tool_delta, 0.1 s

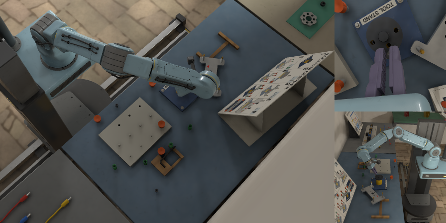R 112 1462 716, -25 85 46, 87 -1 49, 6. Base. Camera 2387, 2 93 37, 100 -2 0

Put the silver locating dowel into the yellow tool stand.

R503498511500500500494 B500500500
